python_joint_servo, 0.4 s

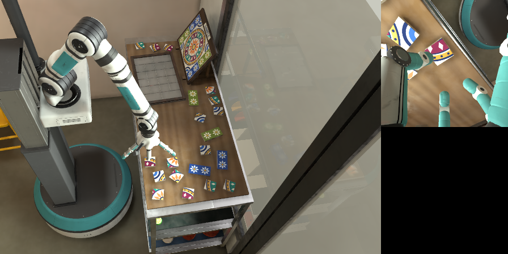R joints 33 26 129 0 25 -118, 397 -216 112, 0 0 -100, 8 100 0, 64, tips 0 -40 147, 112 -37 129, 24 32 147, -24 32 147, -112 -37 129. Torso joints 745. Base. Camera 307 -1014 1539, 18 52 -83, 98 -20 9
arm.servo_j([0.570, 0.445, 2.253, -0.005, 0.439, -2.052])
arm.gripper.move(0.064)
arm.move_thumb(0.000, -0.040, 0.147)
arm.move_index(0.112, -0.037, 0.129)
arm.move_middle(0.024, 0.032, 0.147)
arm.move_ring(-0.024, 0.032, 0.147)
arm.move_little(-0.112, -0.037, 0.129)
torso.move(0.745)
base.move(0.000, 0.000, 0.000)

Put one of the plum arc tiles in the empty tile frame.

arm.servo_j([0.571, 0.445, 2.254, -0.006, 0.438, -2.052])
arm.move_index(0.113, -0.037, 0.129)
arm.move_middle(0.024, 0.033, 0.146)
arm.move_ring(-0.024, 0.033, 0.146)
arm.move_little(-0.113, -0.037, 0.129)
base.move(0.008, -0.004, -0.014)
